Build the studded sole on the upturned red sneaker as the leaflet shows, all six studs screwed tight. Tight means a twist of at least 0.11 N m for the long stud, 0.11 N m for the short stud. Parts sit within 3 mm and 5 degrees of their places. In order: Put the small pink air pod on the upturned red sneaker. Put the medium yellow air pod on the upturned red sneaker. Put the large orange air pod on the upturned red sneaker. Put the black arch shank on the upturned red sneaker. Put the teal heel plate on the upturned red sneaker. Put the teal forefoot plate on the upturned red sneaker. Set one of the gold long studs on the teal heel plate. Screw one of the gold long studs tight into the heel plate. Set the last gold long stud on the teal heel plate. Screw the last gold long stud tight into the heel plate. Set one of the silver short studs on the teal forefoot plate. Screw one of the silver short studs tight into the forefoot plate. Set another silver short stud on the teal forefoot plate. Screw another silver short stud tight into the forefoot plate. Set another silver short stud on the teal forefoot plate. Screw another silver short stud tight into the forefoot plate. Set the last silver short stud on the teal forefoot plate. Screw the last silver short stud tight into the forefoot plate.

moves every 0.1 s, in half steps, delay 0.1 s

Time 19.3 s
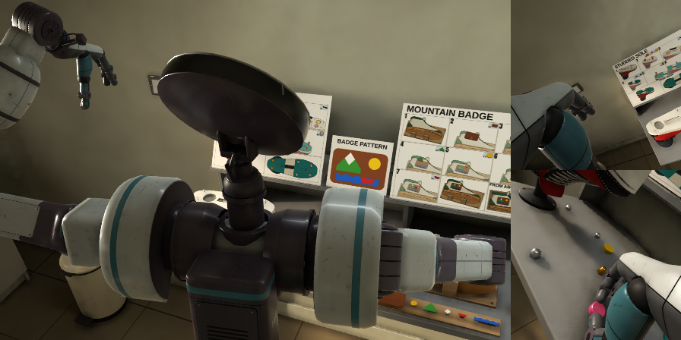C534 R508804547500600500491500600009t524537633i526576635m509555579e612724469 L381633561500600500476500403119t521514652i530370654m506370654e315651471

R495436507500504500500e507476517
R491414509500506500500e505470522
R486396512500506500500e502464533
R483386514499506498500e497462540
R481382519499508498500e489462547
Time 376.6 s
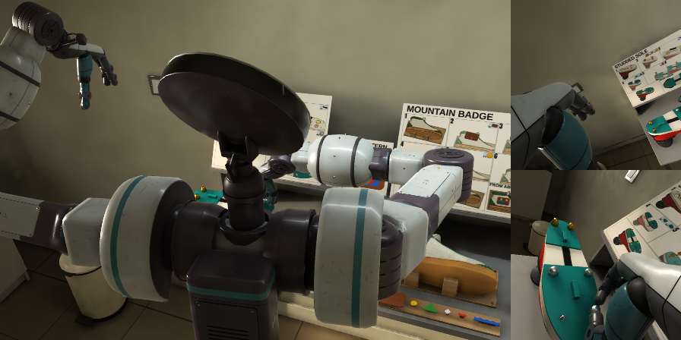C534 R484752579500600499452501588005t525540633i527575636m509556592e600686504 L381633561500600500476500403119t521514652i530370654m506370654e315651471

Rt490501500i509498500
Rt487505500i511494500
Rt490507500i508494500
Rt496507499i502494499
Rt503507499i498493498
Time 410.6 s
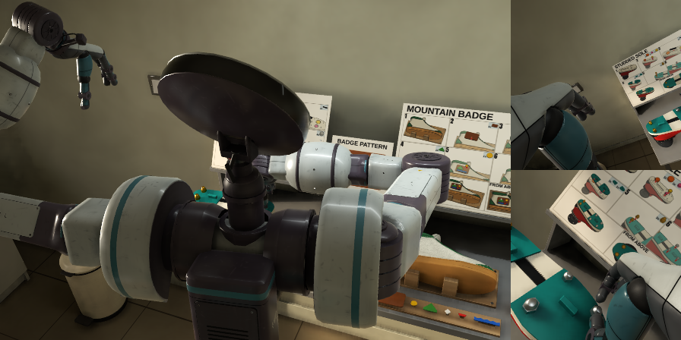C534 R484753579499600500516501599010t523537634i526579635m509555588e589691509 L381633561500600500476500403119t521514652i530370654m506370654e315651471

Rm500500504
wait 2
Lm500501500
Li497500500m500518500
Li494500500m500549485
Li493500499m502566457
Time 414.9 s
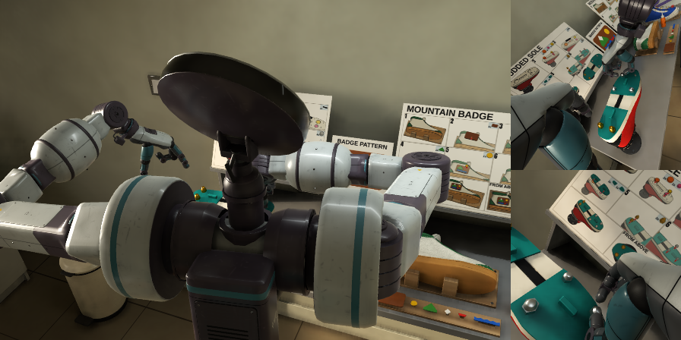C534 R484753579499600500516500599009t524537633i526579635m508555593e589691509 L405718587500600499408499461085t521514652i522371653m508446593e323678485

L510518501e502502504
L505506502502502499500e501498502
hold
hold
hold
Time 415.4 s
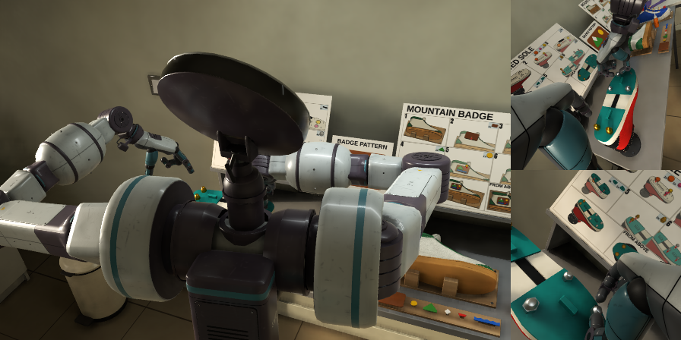C534 R484753579499600500516501599009t524537633i526579635m508555593e589691509 L408723587500600500406500465085t521514652i522371653m508446593e324679487

hold
hold
hold
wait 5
R510490497 L516504500501506502500t500497501i499511502
R524478494 L536512503503512501500t500493501i499514502
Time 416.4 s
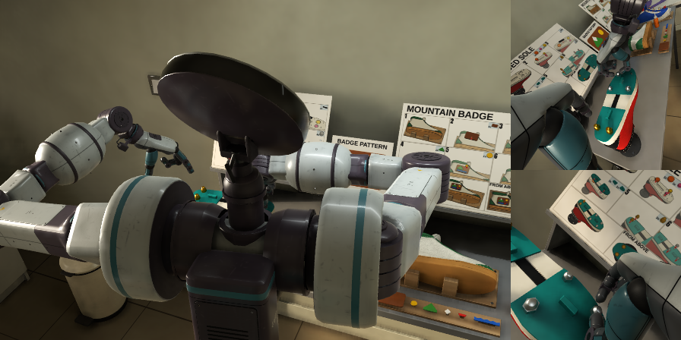C534 R484753579499600500516501599009t524537633i526579635m508555593e589691509 L408723587500600500406500465085t521514652i522371653m508446593e324678487

R549464485 L563522507505522502500t500490501i500515501
R571458471499500498500e567472468 L586530508508530502500t500490500i500512500
R591462457499498498500e585470451 L609534509508538502500t500490500i500511500
R603470446e596474434 L619538510508542502500t500490500i500510495
R608478439500498500500e599478419 L624540510510542501500t499489500i501510489
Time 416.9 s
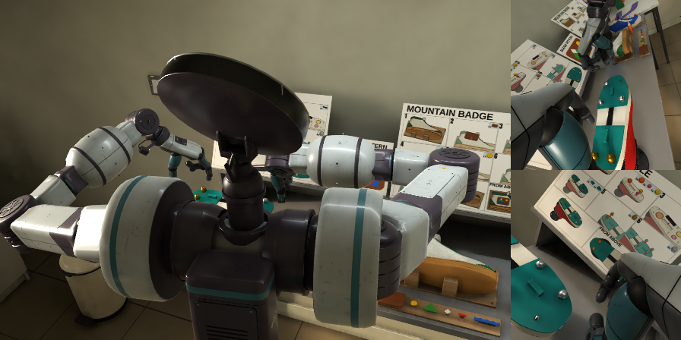C534 R502744571500600500515500599009t524538633i526579635m508555593e603686502 L429731590500600506400500491059t522499653i521394654m508446593e334693499

R607482437500498500500e597478411 L623540508511542499500t500490499i502509485
R607486437497496499500e593478404 L618540508511542499500t501490494i503509486
R607488437497496499500e588476398 L612538509511540499500t502489486i502509492
R607488437e583474389 L596534509508536498500t502489482i501510497
R607486437498498501500e576472381 L576526506506528499500t501491486i501506499
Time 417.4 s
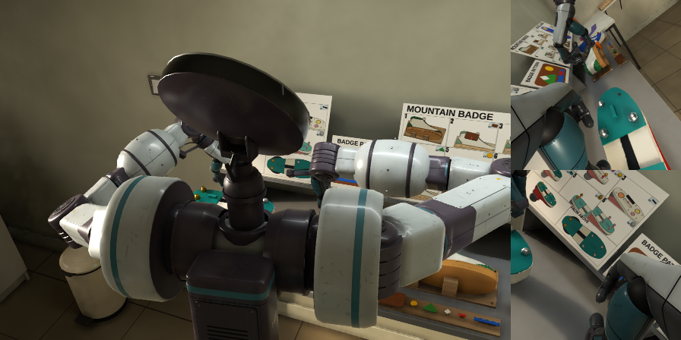C534 R531739555500600501512499599009t524538633i526579635m508555593e628680477 L461741593505599514404500530032t523481644i525411636m508446593e358708517

R606486435e571470375 L552516504506518499500t501492493i501506500
R606488435499498498500e562470371 L532510501504510498500t500491498
R604486436499496498500e552468365 L513506500t500492500i500502500
R603484439e544464360 L503500501500502500500t500501500i500503499
R603488439498498501500e534466361 Lt501497498i501508497m500500497
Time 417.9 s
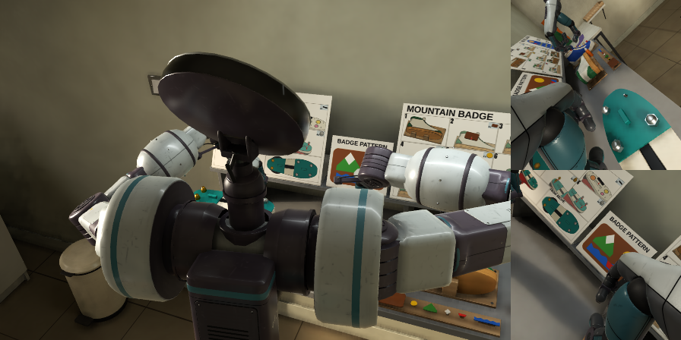C534 R559735538501600501510499600009t524538633i526579635m508555593e647672443 L472745594507598516409500541016t524468634i526418635m508446593e369712523

R600490441498498501500e522468365 Lt500500499i500499500m500500501
R584490450 Lt500497500m500500501
R566490462500498500500 L500496500
R541498475
R524496489
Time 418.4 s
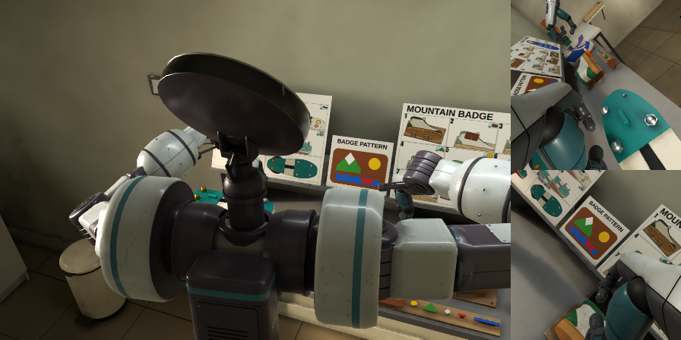C534 R582733524500600501508499600009t524538633i526579635m508555593e652664409 L472745593507598516409500542014t524466633i526418635m509446593e369712523

R510498497
hold
hold
hold
hold
Le485476506
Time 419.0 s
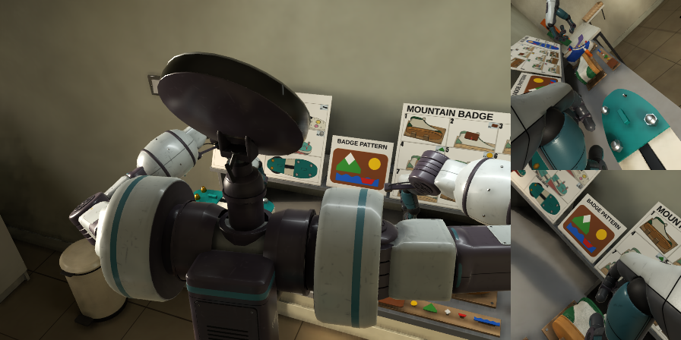C534 R584732523500600500508500600009t524538633i526579635m508555593e652663405 L472745594507598516409500542014t524466633i526417635m509446593e369712523

Le474452512
L498500501e474444512
Le476446511
Le479448511
Le483450511
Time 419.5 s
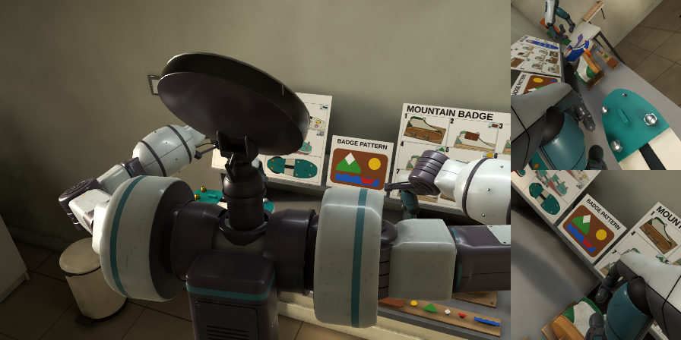C534 R584733523500600500508500600009t524538633i526579635m508555593e652663405 L472745594507598516409499542014t524466633i526417635m509446593e364701526

L498498501e485448510
Le487448509
Le490450510
L498500501e491450509
Le494452510
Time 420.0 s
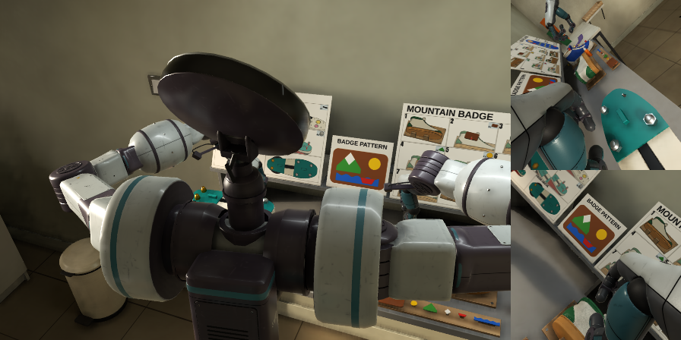C534 R584732523500600500508500600009t524538633i526579635m508555593e652663405 L472745594507598517409499542014t524466633i526417635m509446593e361687529

Le496452509
L499500498e498452508
Le499452510
Le501454511
L499502498498500501500e503456510
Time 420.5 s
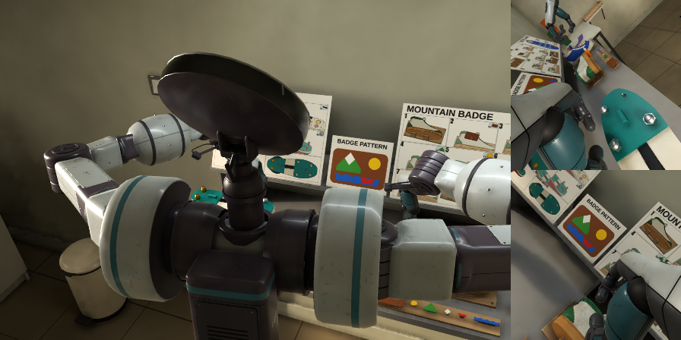C534 R584733523500600500508500600009t524538633i526579635m508555593e652663405 L471745594507598517409500542014t524466633i526417635m509446593e360674531

Le505452509
Le507454508
L498502501
hold
hold
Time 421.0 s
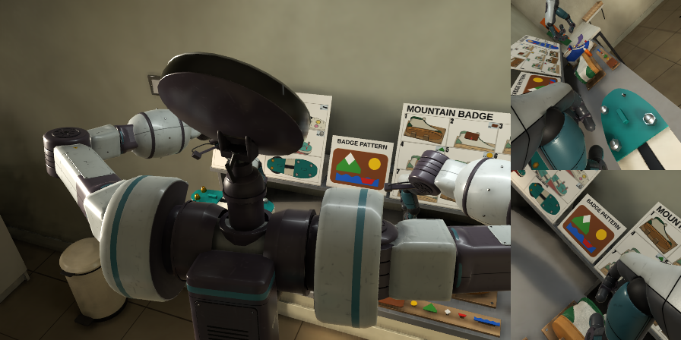C534 R584732523500600500508500600009t524538633i526579635m508555593e652663405 L471745594507598516409500542014t524466633i526417635m509446593e361663533

hold
hold
L502496512500498500500e507492505
R502500499 L499496528
L486512549502500499500
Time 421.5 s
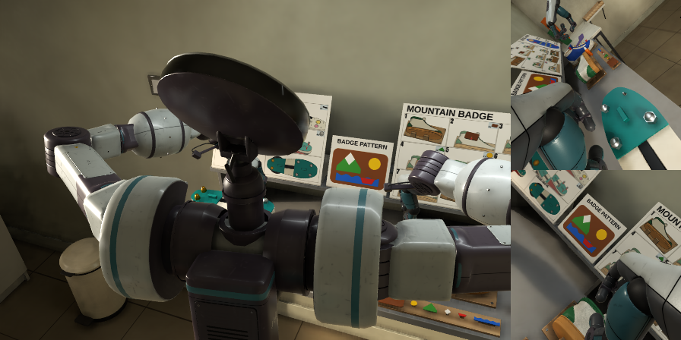C534 R584732523500600500508500600009t524538633i526579635m508555593e652663405 L472744596507598516409500541014t524466633i526417635m509446593e361663534

L467538566504502498500
L452562571505502497500e516534509
L442572570505504497500e515538506
L439580563505504497500e516544505
L441584555506504499500e518548504
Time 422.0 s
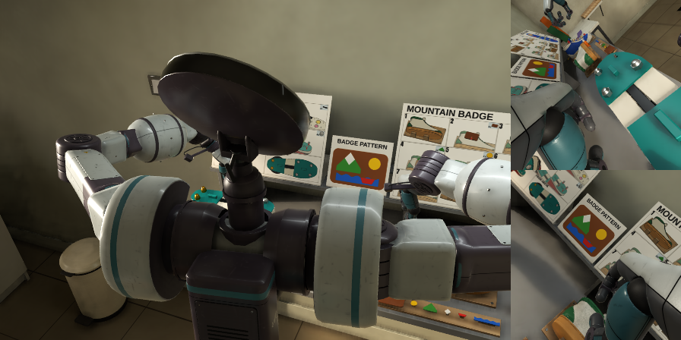C534 R584733523500600500508500600009t524538633i526579635m508555593e652663405 L460758613510598518410501544014t524466633i526417635m509446593e366670536

L446590548506502499500e520550503
L455598538506500499500e524554503
L474606519503496501500e529554503
L494604501497494504500e534550504
L509586484492500507500e540540510
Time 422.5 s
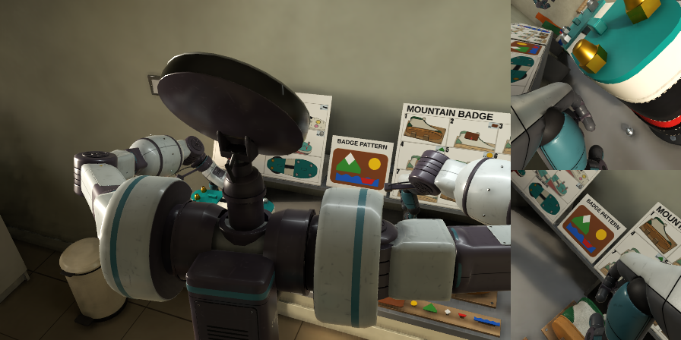C534 R584732523500600500508500600009t524538633i526579635m508555593e652663405 L449784622511597520410501544014t524466633i526417635m509446593e373684537

L514562476489508508500
L512536480490510507500
L508524485494506506500
L502512492
hold
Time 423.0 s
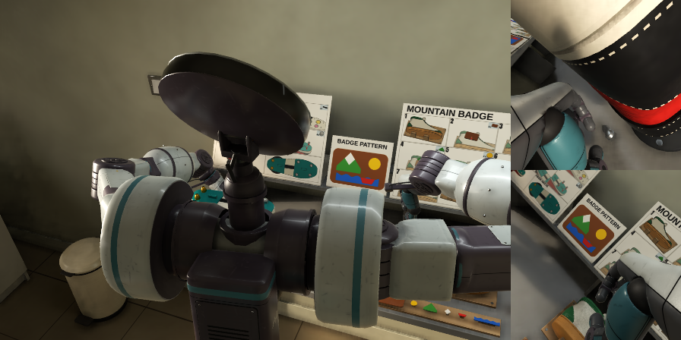C534 R584732523500600500508500600009t524538633i526579635m508555593e652663405 L451797617507599512412500548014t524466633i526417635m509446593e382692539

hold
hold
L502514492500502500500
L504526482
L505534479498502501500
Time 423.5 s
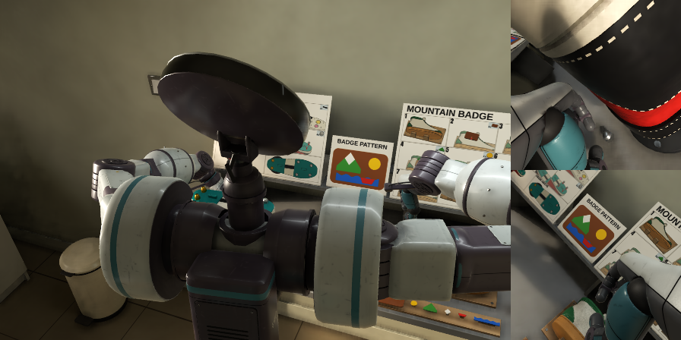C534 R584732523500600500508500600009t524538633i526579635m508555593e652663405 L452799616507599512413500549014t524466633i526417635m509446593e382693539

L503528485
L501518490
hold
hold
L499502498t500497500i500503500
L498502496t500495500i501505500
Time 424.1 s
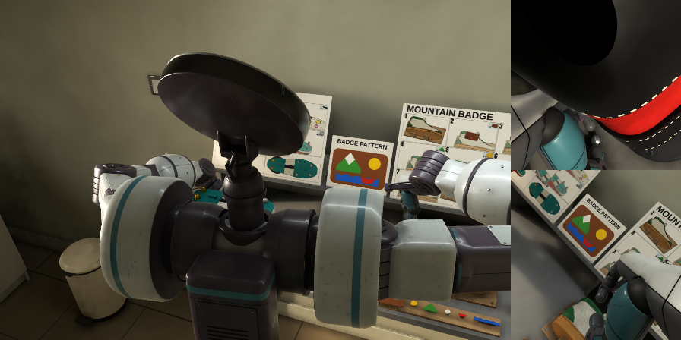C534 R584732523500600500508500600009t524538633i526579635m508555593e652663405 L452804613507599511413500549014t524466633i526418635m509446593e382696538

hold
Li501504501
Li500504501
Lt500499500i500504501
Lt500498500i500505500
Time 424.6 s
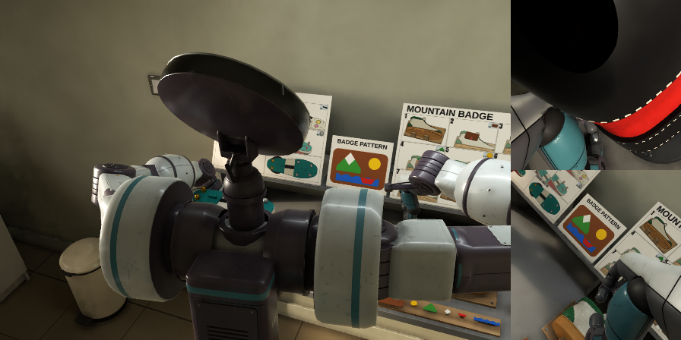C534 R584732523500600500508500600009t524538633i526579635m508555593e652663405 L452804612506599511413500549006t524461633i527424635m509446593e382696538

Lt500496500i501505500
Lt500500499i500501500
Lt500498498i500502499m500500498
Lt500496498i500503498m500501496
Lt501495498i501504498
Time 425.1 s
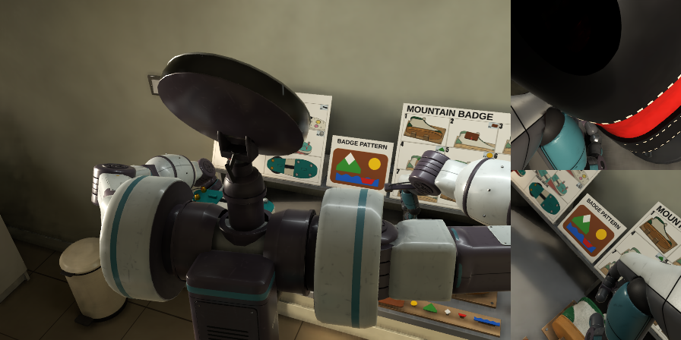C534 R584732523500600500508500600009t524538633i526579635m508555593e652663405 L452804612506599511413500549004t524461633i527427635m509446593e382696538

Lt501494498i501505498m500500496
Lm500500496
Lm500500496
Lm500500496
L499500503m500500496
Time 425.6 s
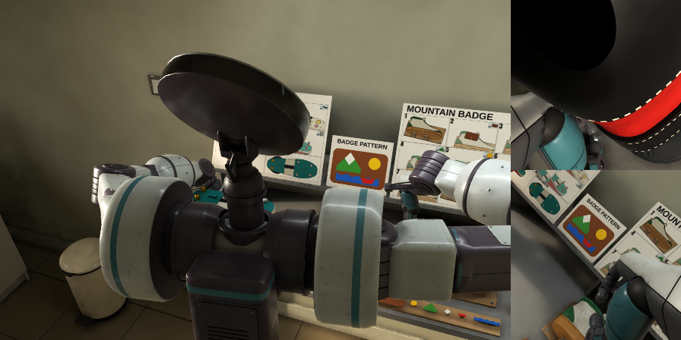C534 R584732523500600500508500600009t524538633i526579635m508555593e652663405 L452804612506599511413500549002t524459633i527427635m509446586e382696538

L498490508504498498500e494488501
L493474517505494497500m500500496
L489446534507490496500
L486422542511490494500
L482396535509492495500m500498499e456446494
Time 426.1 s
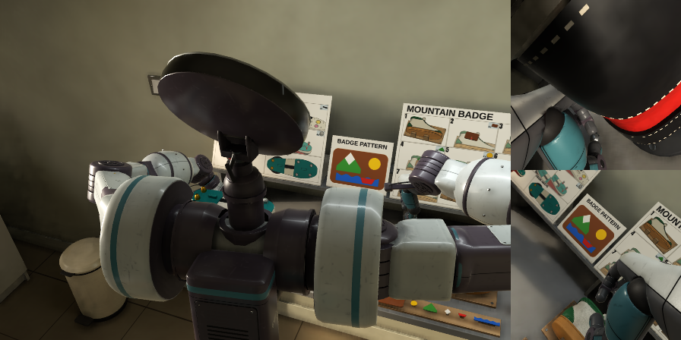C534 R584732523500600500508500600009t524538633i526579635m508555593e652663405 L451798616508599515411500546002t524459633i527427635m509446580e379692538

L490382515505494497500e453434494
L508376489502492499500e448430488
L527382465499488498500e445432482
L540392448497482499500e447436479
L548396437496478500500e451438477
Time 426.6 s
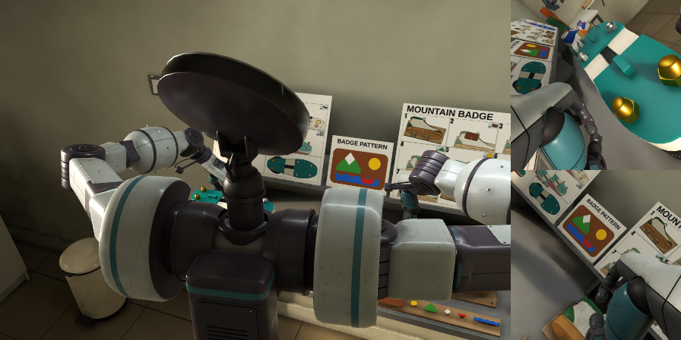C534 R584733523500600500508500600009t524538633i526579635m508555593e652663405 L451767618508597521407500538003t524459633i527427635m509444579e365675535

L553404426496476500500e457440476
L554420416495474498500e462444475
L558438405495474498500
L558462393495474498500
L558486389495474498500
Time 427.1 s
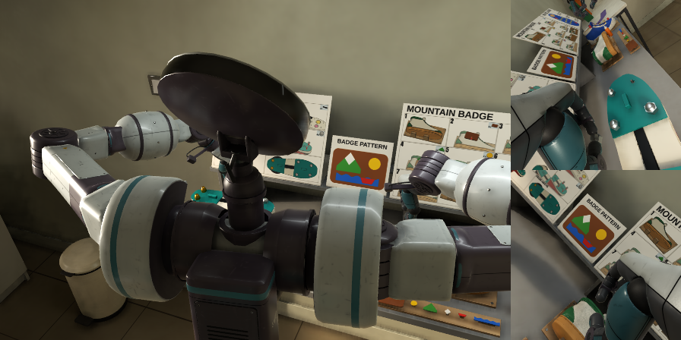C534 R584732523500600500508500600009t524538633i526579635m508555593e652663405 L465744597503598519401500515003t524459633i527427635m509444579e354659528

L555500392495476498500e494472494
L543518413495478498500e501482502
L529528436496482497500e504498503
L513534461496488497500e501510502
L503520485498494496500
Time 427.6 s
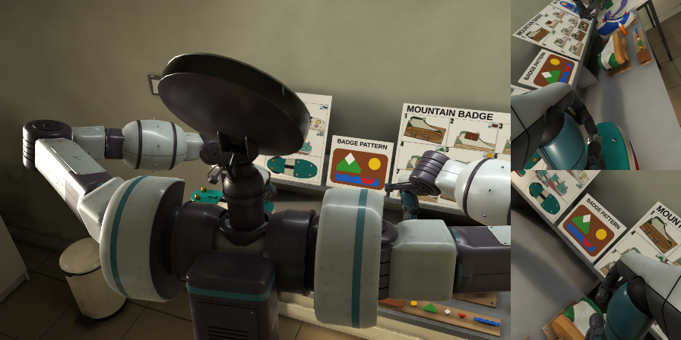C534 R584733523500600500508500600009t524538633i526579635m508555593e652663405 L478746572499599516400500494003t524459633i527427635m509444579e353654527

hold
L499504498
L501500502500500500500
hold
L500500500
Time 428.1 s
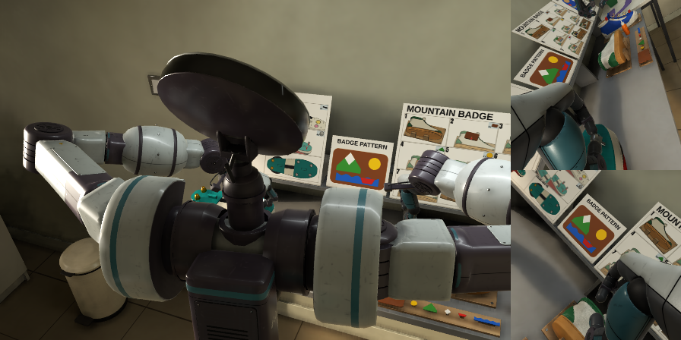C534 R584732523500600500508500600009t524538633i526579635m508555593e652663405 L478749570500599516400502491003t524459633i527427635m509444579e352655527

hold
L500502500
L500506500
L500508500
L501508502
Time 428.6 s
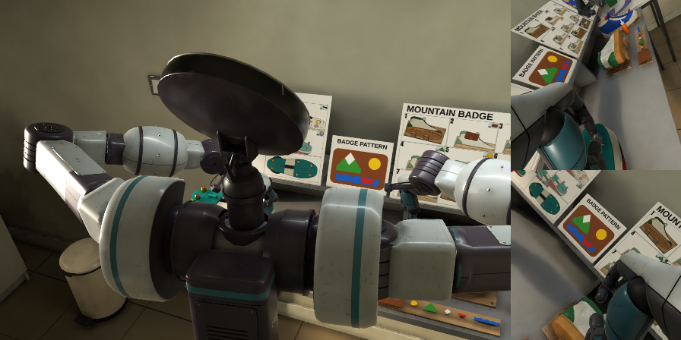C534 R584732523500600500508500600009t524538633i526579635m508555593e652663405 L478749570500599516400502491003t524459633i527427635m509444579e352655527

L501508502
L502506499
L502504499
L497504499
L497504499
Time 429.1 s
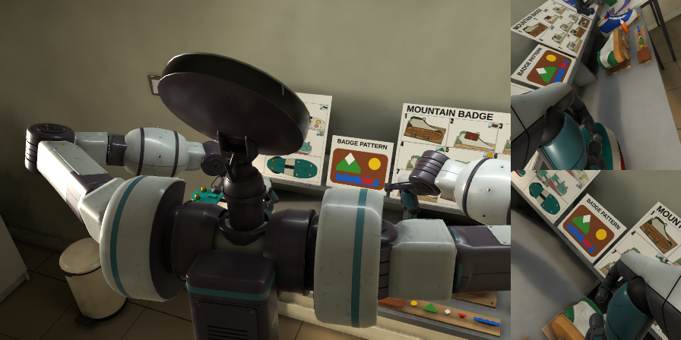C534 R584732523500600500508500600009t524538633i526579635m508555593e652663405 L479751570500599516400502491003t524459633i527427635m509444579e353656527

hold
L500504500
L500504500
L502504499
hold
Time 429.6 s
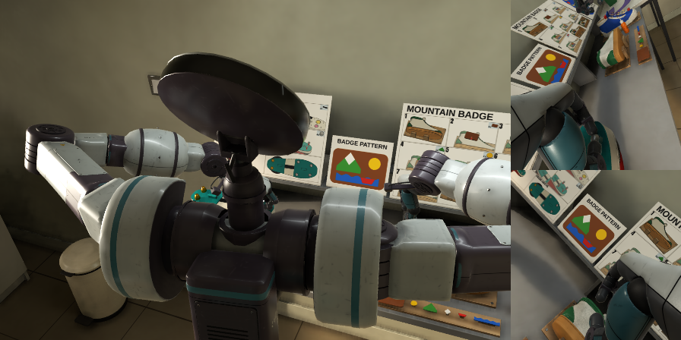C534 R584732523500600500508500600009t524538633i526579635m508555593e652663405 L478752570500599516400502491003t524459632i527428635m509444579e353657527

hold
L500500500
hold
hold
hold
L500500500
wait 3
Lt501497499i500503498
Lt500499500i500501500
Lt500501500i500499500
hold
Lt500501500i500499500
Lt500502500i500499500
Lt500504500i499496500
Lt500506500i499493500m500501505
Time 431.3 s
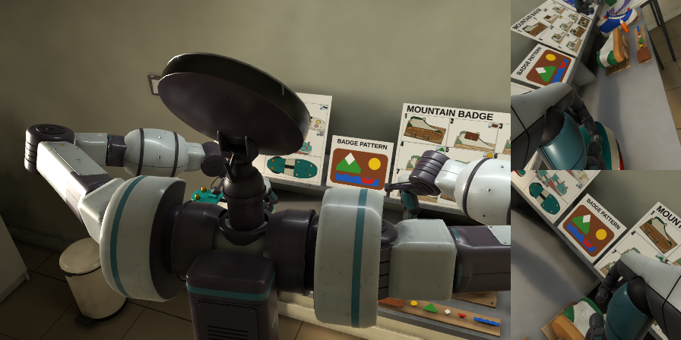C534 R584732523500600500508500600009t524538633i526579635m508555593e652663405 L478752570500599516400502491005t524461632i527426635m509444579e353657527

Lt500504501m500502509
Lt500501501m500502509
Lm500500507
Li500499500m500500505
hold
